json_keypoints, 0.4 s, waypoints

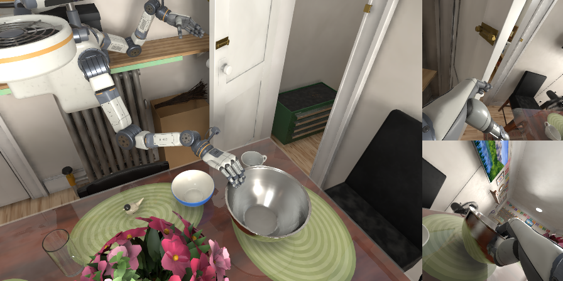R 385 -664 102, 25 -60 -76, 30 -70 65, 0, tips 17 44 120, 21 58 124, 4 57 124, -12 58 121, -27 73 109. L 511 27 349, 12 -83 -54, -98 -17 4, 96, tips 15 12 123, 21 -106 124, 4 -106 125, -13 -107 122, -28 -104 102. Camera 34 -1181 807, 33 69 -65, 90 -43 0
{"right": {"points": [354.6, -592.7, 193.4, 381.9, -657.1, 95.4, 387.9, -671.2, 108.3], "thumb": [17.4, 44.4, 119.9], "index": [21.0, 57.9, 123.6], "middle": [4.3, 57.0, 123.6], "ring": [-12.5, 58.1, 121.3], "little": [-27.3, 73.2, 109.2]}, "left": {"points": [497.1, 126.5, 414.2, 454.3, 16.9, 351.5, 568.6, 36.5, 346.6], "thumb": [15.0, 12.0, 123.1], "index": [21.1, -105.6, 124.2], "middle": [4.0, -106.2, 125.3], "ring": [-12.6, -106.9, 121.5], "little": [-28.1, -104.4, 102.2]}}

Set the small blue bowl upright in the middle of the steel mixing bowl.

{"right": {"points": [352.5, -589.0, 187.8, 378.9, -651.6, 88.0, 386.7, -669.8, 104.9], "thumb": [17.1, 39.5, 120.0], "index": [20.8, 62.1, 123.5], "middle": [4.3, 61.1, 123.7], "ring": [-12.6, 61.9, 121.5], "little": [-27.4, 77.7, 109.2]}, "left": {"points": [496.9, 126.8, 414.3, 454.1, 17.3, 351.6, 568.4, 36.9, 346.7]}}
